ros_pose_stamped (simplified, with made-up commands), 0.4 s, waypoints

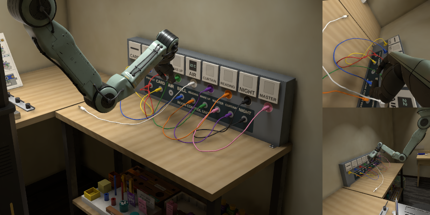R 704 82 972, 41 -8 -91, 21 98 1, 12, tips 22 34 129, 23 78 130, 8 52 89, -13 48 79. Camera -502 -1263 1620, 60 70 -39, 76 -66 0
pose: {position: {x: 0.7038, y: 0.0816, z: 0.9721}, orientation: {x: 0.102, y: 0.972, z: -0.019, w: 0.213}}
gripper: {position: 0.0118}
thumb: {thumb_x: 0.0224, thumb_y: 0.0344, thumb_z: 0.1285}
index: {index_x: 0.0235, index_y: 0.0784, index_z: 0.1305}
middle: {middle_x: 0.0079, middle_y: 0.0522, middle_z: 0.0894}
ring: {ring_x: -0.0133, ring_y: 0.0481, ring_z: 0.0794}

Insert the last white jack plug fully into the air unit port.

pose: {position: {x: 0.6320, y: 0.1614, z: 0.9721}, orientation: {x: 0.303, y: 0.949, z: -0.027, w: 0.087}}
gripper: {position: 0.0122}
thumb: {thumb_x: 0.0226, thumb_y: 0.0342, thumb_z: 0.1287}
index: {index_x: 0.0236, index_y: 0.0784, index_z: 0.1306}
middle: {middle_x: 0.0078, middle_y: 0.0524, middle_z: 0.0890}
ring: {ring_x: -0.0133, ring_y: 0.0487, ring_z: 0.0792}
